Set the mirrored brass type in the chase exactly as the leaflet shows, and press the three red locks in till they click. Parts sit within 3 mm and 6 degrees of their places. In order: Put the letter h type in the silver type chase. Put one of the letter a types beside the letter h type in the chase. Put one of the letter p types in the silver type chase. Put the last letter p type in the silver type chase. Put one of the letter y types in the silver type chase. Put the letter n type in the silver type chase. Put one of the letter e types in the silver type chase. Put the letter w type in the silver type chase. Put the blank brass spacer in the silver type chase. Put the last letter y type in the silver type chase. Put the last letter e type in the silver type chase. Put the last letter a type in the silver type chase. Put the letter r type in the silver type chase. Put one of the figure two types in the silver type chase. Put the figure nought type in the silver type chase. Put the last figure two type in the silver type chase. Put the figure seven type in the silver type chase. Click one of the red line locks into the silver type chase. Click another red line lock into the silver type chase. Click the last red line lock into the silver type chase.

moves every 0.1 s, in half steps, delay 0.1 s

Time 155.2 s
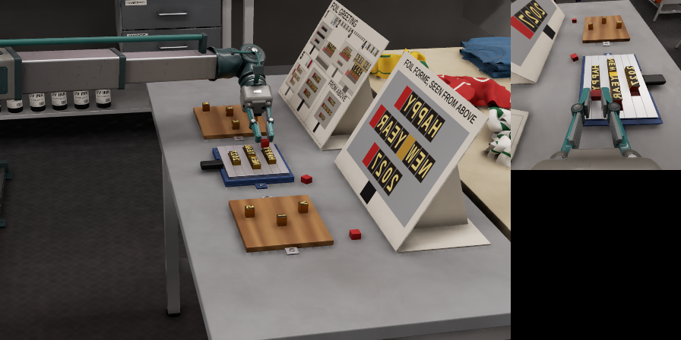C525 R512690711517550415402500480017e480660747

R501504496
R502506492
R502508492
R501510496
R500512498
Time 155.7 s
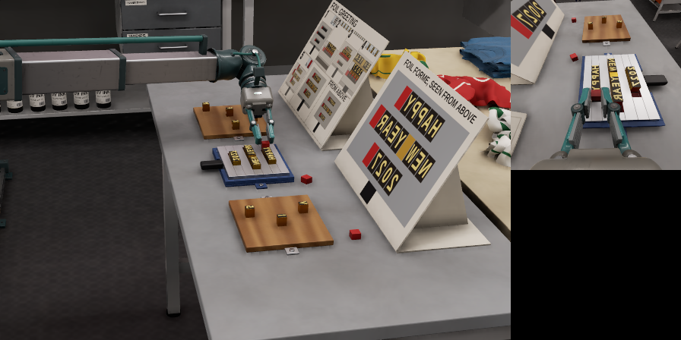C525 R512691710517550415402500480017e481660746

R500514500
R500512500
hold
hold
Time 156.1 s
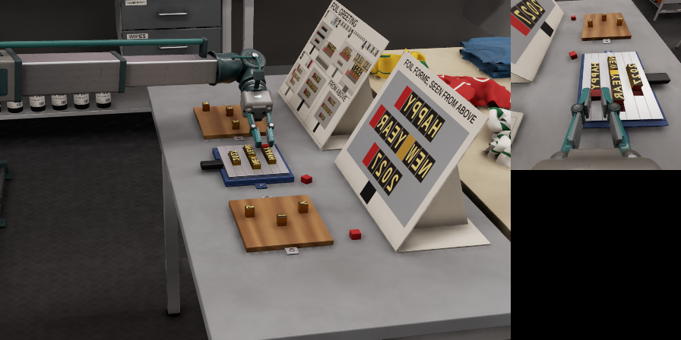C525 R512693710517550415402500480017e481662746

hold
R500504500
R500510500
R500514500
R500514500
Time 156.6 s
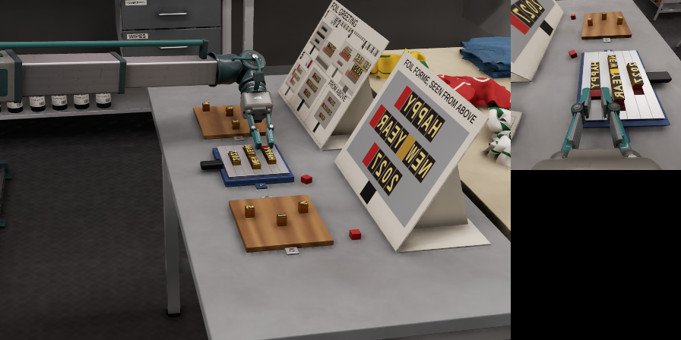C525 R512694710517550415402500480017e481663746

R500514500
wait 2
R500518500
R500520500
hold
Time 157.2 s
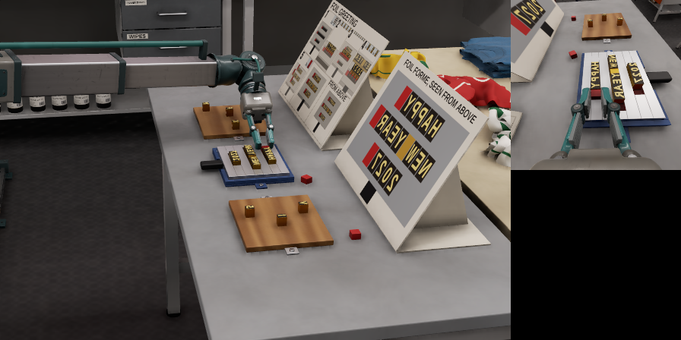C525 R512694710517549415402500480017e481664747

hold
hold
R500512500
R500502500
R500496498
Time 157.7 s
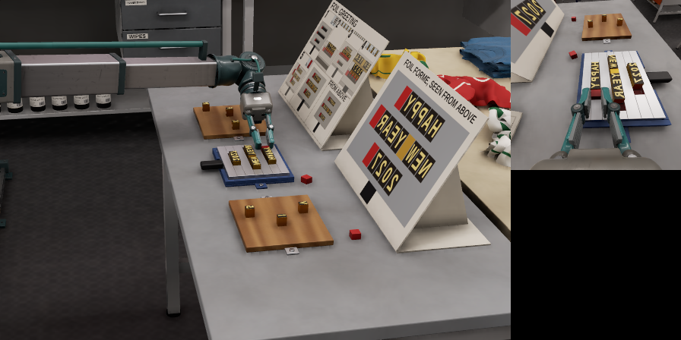C525 R512694710517548414402501480017e481664747

R500488500
R500476500
R502464500502500500500
R506446499512498502500
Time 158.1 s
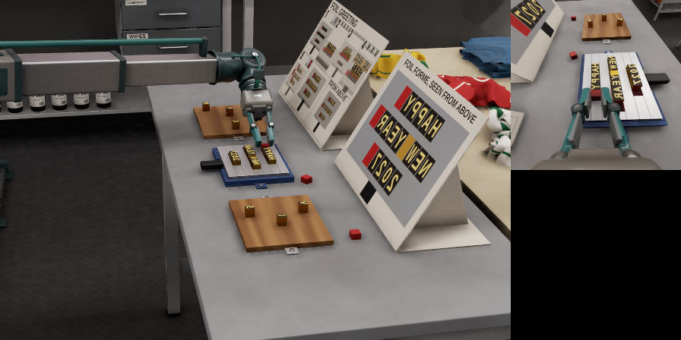C525 R512692710517550415402500480017e481662746

R513432499523496505500
R525430499545492510500
R535444499566488516500
R545468499581486521500
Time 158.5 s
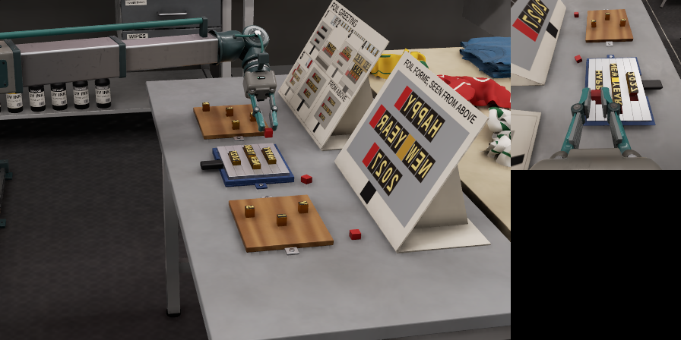C525 R515682710517564425403500478017e482648743

R547486502589486525500
R548496504591486525500
R548502504592484528500
R548502504592484530500
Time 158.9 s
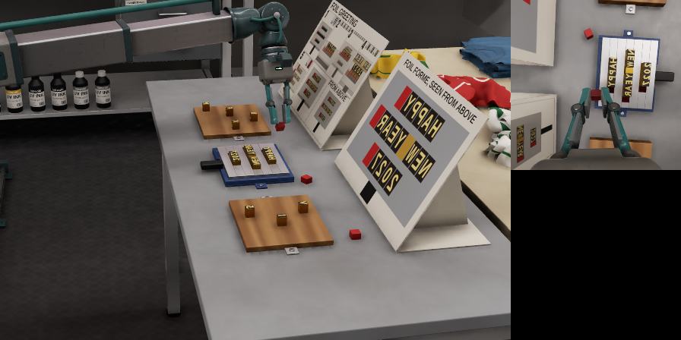C525 R522679710510593465405499470017e492629724

R548504504591484532500
R546516504589484535500
R545534501585486534500
R539562500571488531500
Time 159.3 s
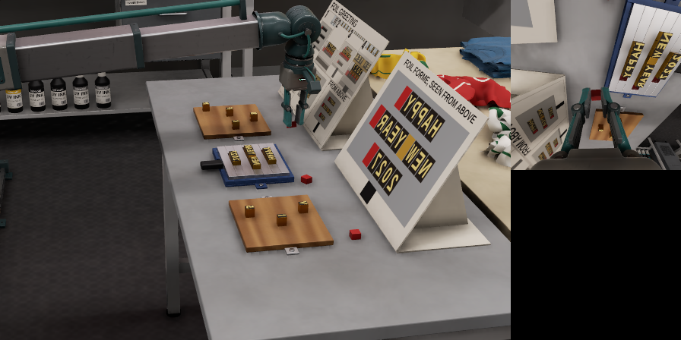C525 R530680711493598516408500461017e507625700

R529582500554490524500
R516586501534494515500
R508574500519498508500
R502550500
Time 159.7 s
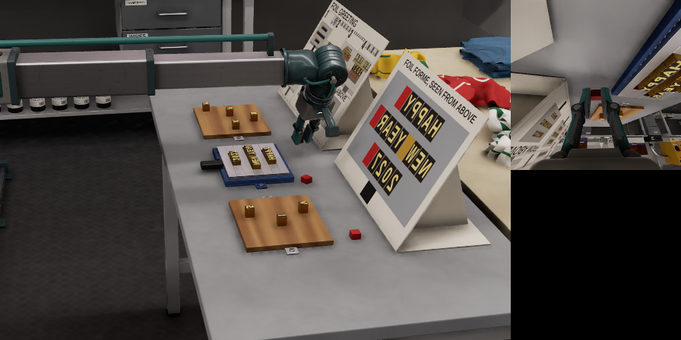C525 R535693711479588543410500456017e521641683

R500532500502500502500
R500518500
hold
hold
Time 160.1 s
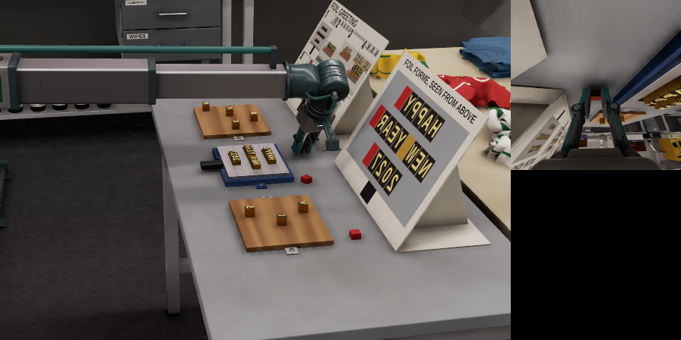C525 R535698711478587545410500456017e523648682

R500502500500500500513
hold
hold
hold
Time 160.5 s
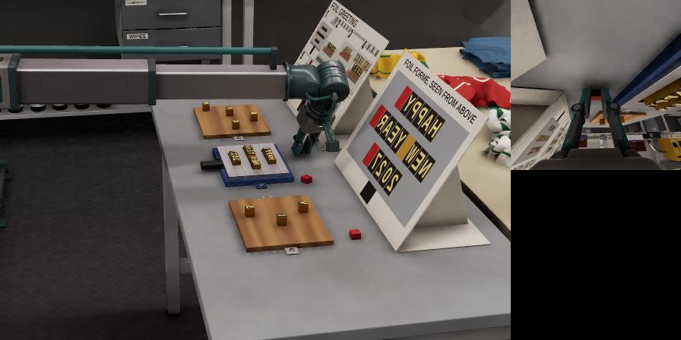C525 R535698711478587545410500456020e523648682

hold
hold
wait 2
R500488500
R500474500500502500500
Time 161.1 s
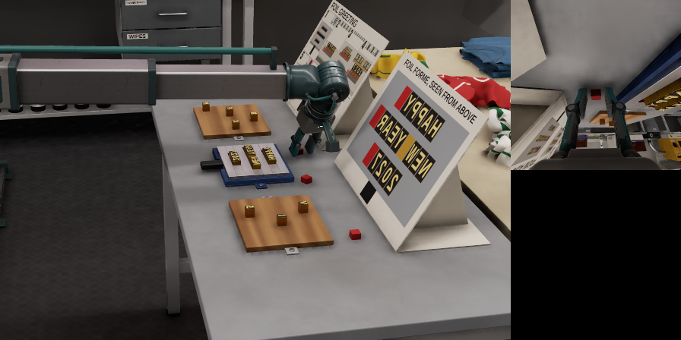C525 R535698711478587545410500456030e523648682

R500462500498514500500
R499458504495534497500
R501468506491564496500
R498478510484592497500
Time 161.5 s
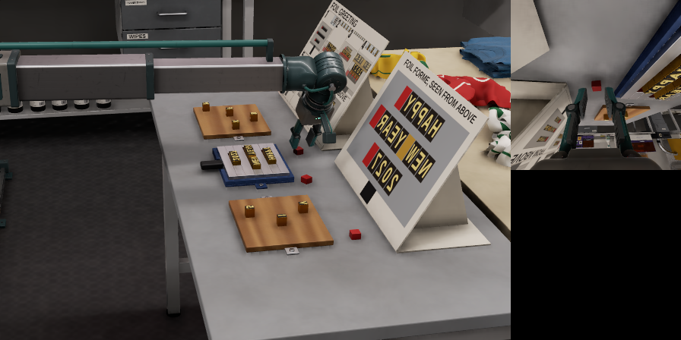C525 R535693711483588545406500466030e521644682

R498490512482610500500
R497496514481620502500
R497498514481622504500
R496498511482624506500
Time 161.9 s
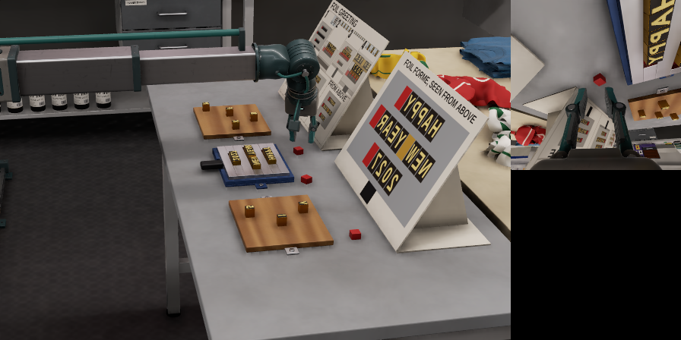C525 R535691713509592538404499527030e506639686

R496498511488626508500
R496498509493626505500
R496500511498626502500
R494500511500626498500
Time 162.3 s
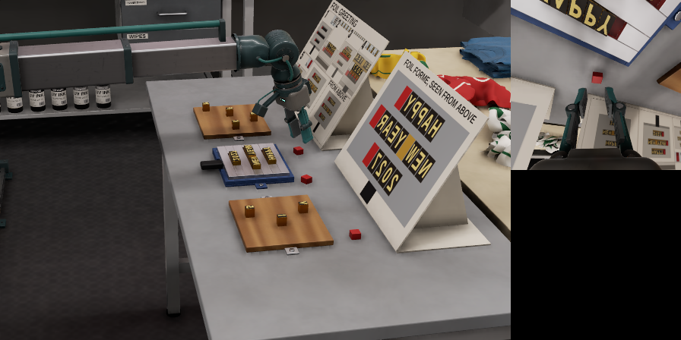C525 R534691715526595518445500583030e496637697

R493500513502626492500
R494502511501626488500
R494502511497624483500
R494502509494624480500
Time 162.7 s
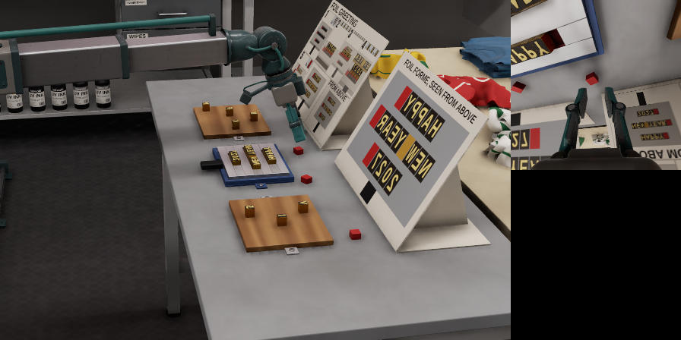C525 R533691717535594495513500599030e490638710

R494500509490622481500
R492500509487616483500
R494504509488598487500
R492508507490576490500
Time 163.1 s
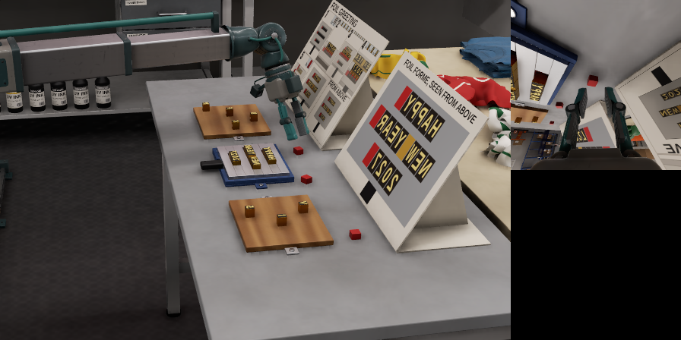C525 R532691718531589467573500569030e490640726

R495510503493550494500
R498512502497528497500
R500510500498512500500
R500506500
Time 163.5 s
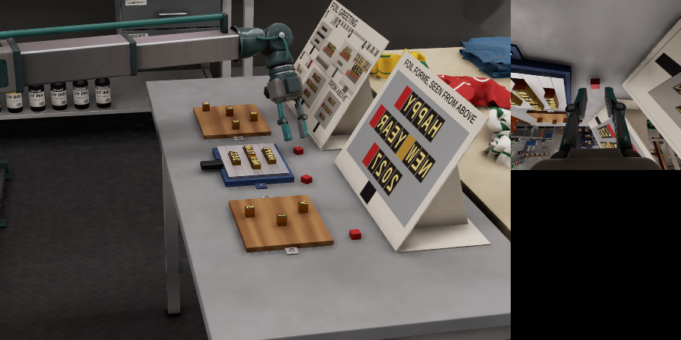C525 R531693719523587456589500545030e495643734

hold
hold
hold
R500512500
R498522500
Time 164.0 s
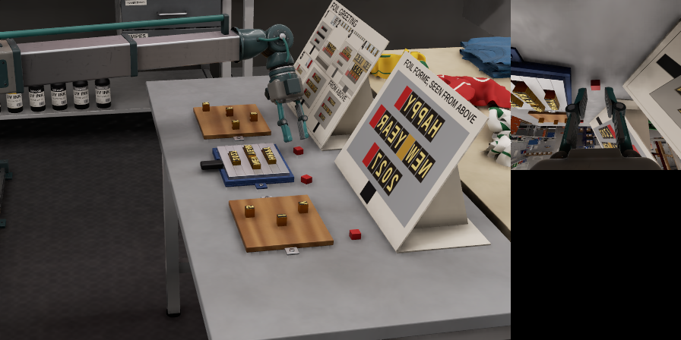C525 R531693719522587455590500544030e495644734

R498528500
R500526500
R500520500
R500514500500500500477
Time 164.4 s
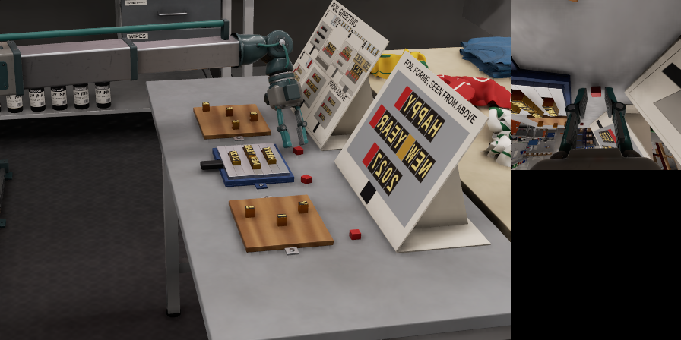C525 R531697719522587455590500544030e495647734

hold
hold
hold
hold
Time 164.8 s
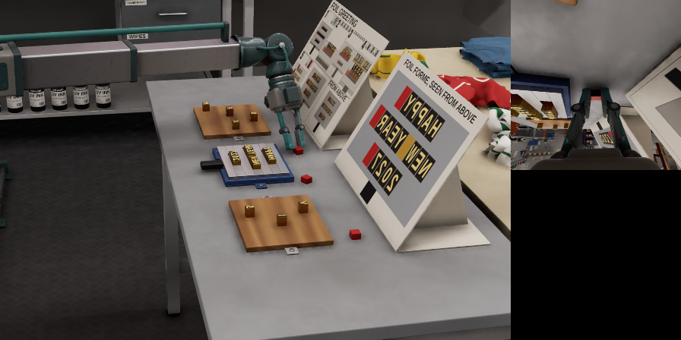C525 R531699719522587455590500544017e495648734

hold
R500498500
R500486500
R500470500
R500436500503498503500
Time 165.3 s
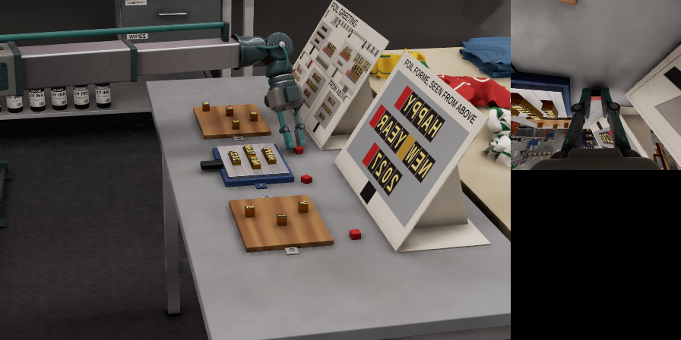C525 R531698719522587455590500544017e495648734

R496408499509494504500
R490394498520486512500
R484402497535478520500
R476434497546464532500
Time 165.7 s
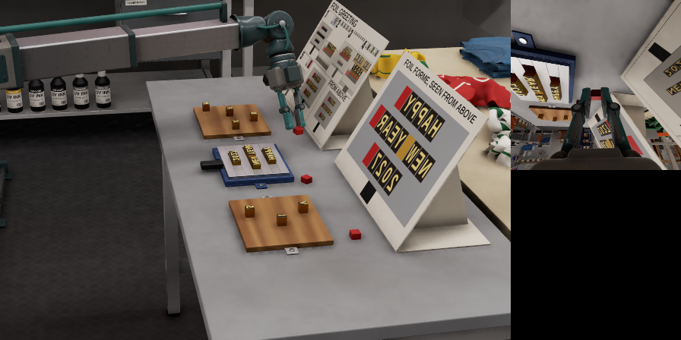C525 R530683719521590462587500548017e495636732

R473464494553450540500
R471488494547432541500
R475496495535418536500
R478500497521406525500
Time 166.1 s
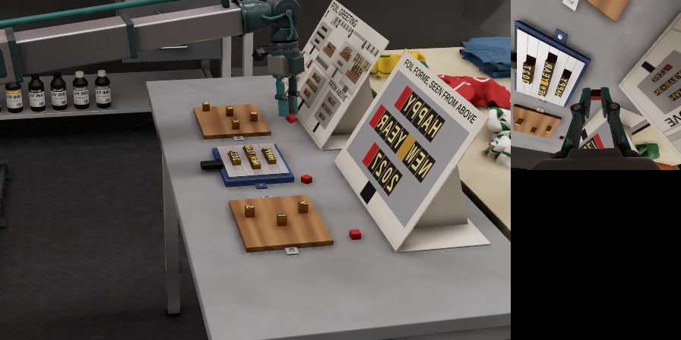C525 R526677718507599492569501572017e497623716

R482500496509400514500
R486500497503396507500
R487500495502396502500
R489500496500396500500
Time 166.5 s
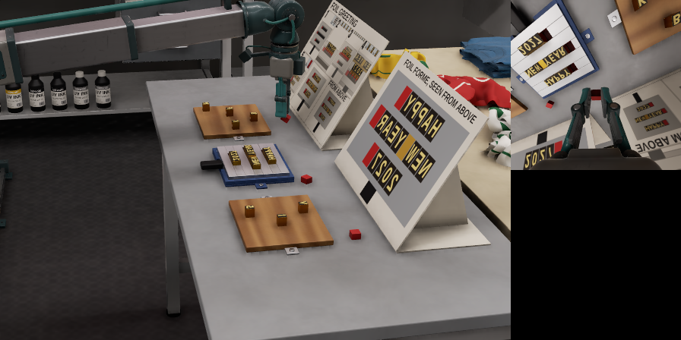C525 R523677717500600500519500598017e499622710

R489502496500396500500
R489500496500396500500
R489500496500396500500
R489500496500396500500
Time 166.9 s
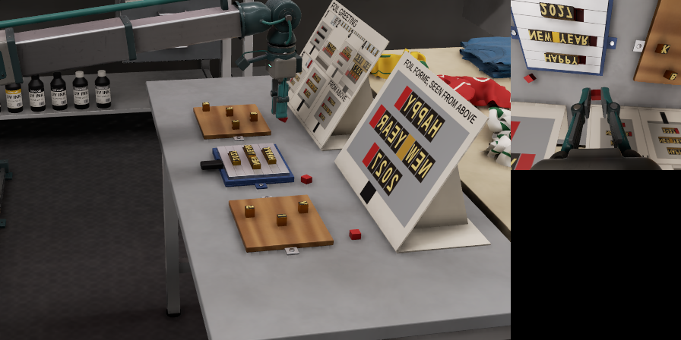C525 R521677717500600500460500592017e497622709

R489500496500396500500
R489500496498396502500
R487500493493398503500
R485500493480402508500
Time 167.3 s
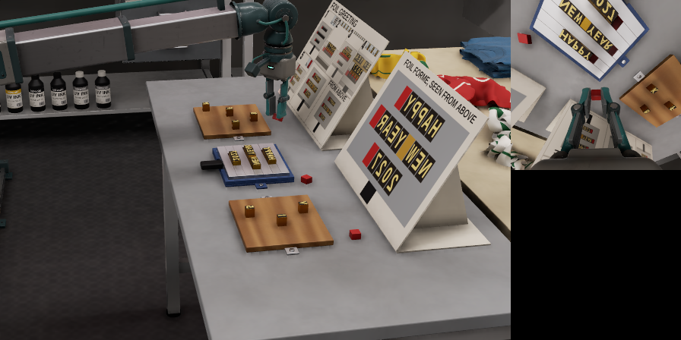C525 R519677716500600499416500554017e495622709

R484500490461410510500
R482500488438428511500
R482500488418444509500
R483500486407460503500
